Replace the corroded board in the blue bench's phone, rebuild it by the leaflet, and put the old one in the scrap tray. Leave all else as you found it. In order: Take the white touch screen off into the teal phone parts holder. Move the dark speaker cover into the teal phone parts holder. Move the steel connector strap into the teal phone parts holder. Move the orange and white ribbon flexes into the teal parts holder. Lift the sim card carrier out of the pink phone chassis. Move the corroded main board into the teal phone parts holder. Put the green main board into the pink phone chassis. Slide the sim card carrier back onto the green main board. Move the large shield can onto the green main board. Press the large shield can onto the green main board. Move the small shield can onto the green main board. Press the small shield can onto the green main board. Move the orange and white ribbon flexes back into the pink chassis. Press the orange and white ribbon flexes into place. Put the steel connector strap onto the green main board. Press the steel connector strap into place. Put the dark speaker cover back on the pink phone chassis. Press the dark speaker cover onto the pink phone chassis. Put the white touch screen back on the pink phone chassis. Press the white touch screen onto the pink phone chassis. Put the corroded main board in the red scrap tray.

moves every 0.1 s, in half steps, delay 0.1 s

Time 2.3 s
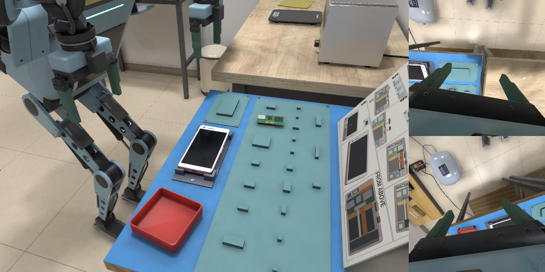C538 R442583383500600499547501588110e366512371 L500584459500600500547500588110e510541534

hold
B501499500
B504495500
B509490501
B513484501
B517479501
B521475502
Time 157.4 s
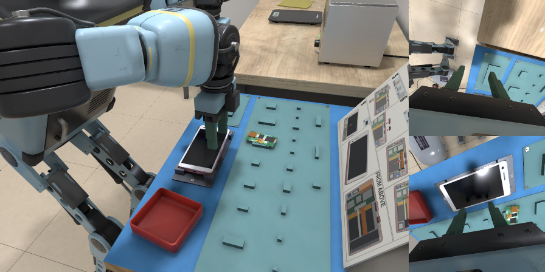C538 R509605382501600499542500591050e460536330 L501593453500600499595499470055e513548530

R576516559502506501500
R567514552502504501500
R547512535 L500500500
R529508522
R514502508
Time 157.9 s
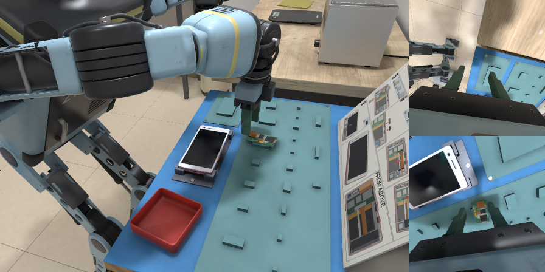C538 R525609396499600500545500589050e468543347 L501593454500600500595500470055e513548530

hold
hold
R501500498500502500500
hold
hold
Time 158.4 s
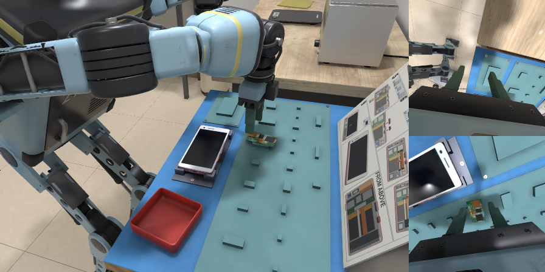C538 R527609397500600500546500589050e469544349 L501593454500600500595500470055e513548530

R498512499
R498524496500502500479
R498528496
R498522499501502498500e503502499
R500518500
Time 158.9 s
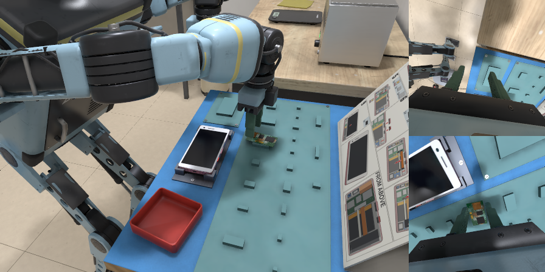C538 R527613396499600500547500588032e469546348 L501593454500600500595500470055e513548530

R500512500
R500508500
hold
R500502500500500500484
hold
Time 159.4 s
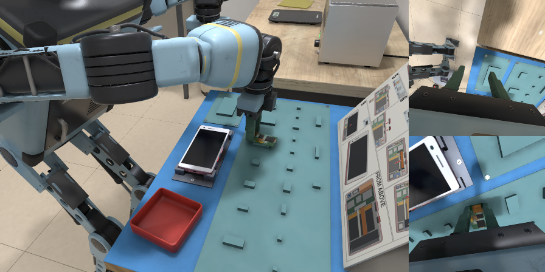C538 R527616396500600501548499588028e469546348 L501593454500600500595500470055e513548530

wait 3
R500502500500500500494
hold
hold
R500490500
R500476500
R501456498
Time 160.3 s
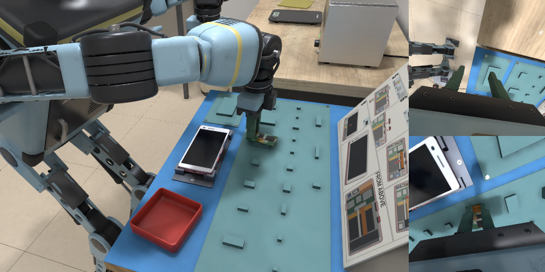C538 R527614396500600501548499588018e469546348 L501593454500600500595500470055e513548530

R498446496
R484458484
R468478467
R450492447e470474433
R436498432499502502500
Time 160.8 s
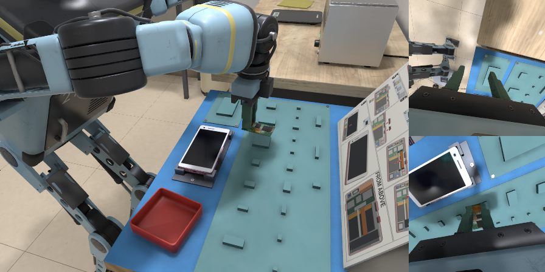C538 R522605391501600501547499588018e466540342 L501593454500600499595500470055e513548530

R428500422
R424502417501502503500
R424500417e435486414
R423500419e429486420
R423500419500502500500e422490423
